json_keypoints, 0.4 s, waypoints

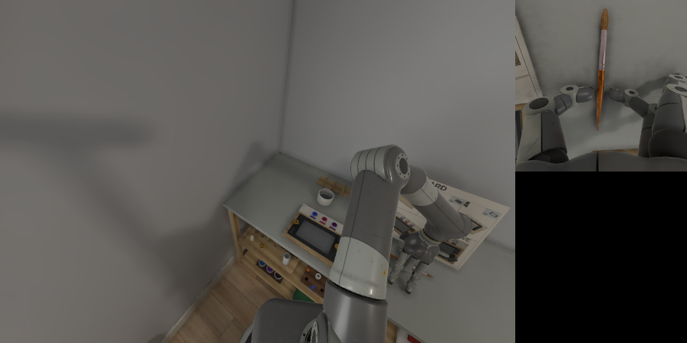R 402 -399 5, -6 4 -100, -86 50 7, 22, tips 0 -24 158, 30 116 164, 0 21 160, -30 125 157. Base. Camera 23 166 807, 73 9 -68, 12 -99 0
{"arm": {"points": [409.4, -403.4, 124.9, 420.4, -409.3, 3.8, 384.5, -388.6, 6.6], "thumb": [0.0, -23.9, 157.8], "index": [30.3, 115.9, 164.5], "middle": [0.0, 20.9, 159.7], "ring": [-30.3, 124.6, 157.1]}, "base": [0.0, 0.0, 0.000]}

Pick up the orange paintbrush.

{"arm": {"points": [409.0, -403.4, 125.2, 417.1, -407.2, 4.3, 387.5, -390.8, 6.6], "thumb": [0.0, -19.4, 157.8], "index": [30.3, 124.9, 156.5], "middle": [0.0, 16.4, 159.7], "ring": [-30.3, 124.9, 157.2]}, "base": [-0.2, 0.0, 0.001]}
